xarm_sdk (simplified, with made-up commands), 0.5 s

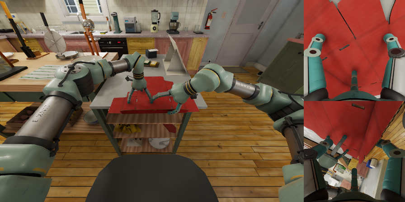R 492 -64 932, 33 56 -76, -92 37 -12, 113, tips 0 -65 146, 55 31 147, -56 33 146. L 616 73 854, 0 0 -100, 100 0 0, 142, tips 0 83 146, 72 -42 146, -72 -41 146. Base. Head 0 42. Camera 104 -1 1285, 74 0 -67, 0 -100 0
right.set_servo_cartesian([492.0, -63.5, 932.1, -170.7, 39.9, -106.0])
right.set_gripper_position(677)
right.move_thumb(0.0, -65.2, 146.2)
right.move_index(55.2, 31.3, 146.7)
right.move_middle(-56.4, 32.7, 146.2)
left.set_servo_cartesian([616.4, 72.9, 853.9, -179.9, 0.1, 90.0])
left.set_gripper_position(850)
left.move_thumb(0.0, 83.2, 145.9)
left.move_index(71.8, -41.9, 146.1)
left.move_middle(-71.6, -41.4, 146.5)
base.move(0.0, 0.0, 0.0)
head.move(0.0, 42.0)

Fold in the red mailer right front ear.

right.set_servo_cartesian([485.4, -94.5, 923.0, -174.1, 35.3, -108.5])
right.set_gripper_position(682)
right.move_thumb(0.0, -65.4, 146.2)
right.move_index(55.8, 32.0, 146.6)
right.move_middle(-56.6, 32.9, 146.2)
left.set_servo_cartesian([621.4, 74.4, 837.1, -179.2, -0.2, 89.7])
left.set_gripper_position(803)
left.move_thumb(0.0, 78.7, 147.8)
left.move_index(64.8, -33.9, 149.1)
left.move_middle(-67.6, -36.4, 148.5)
base.move(-0.1, 0.0, 0.0)
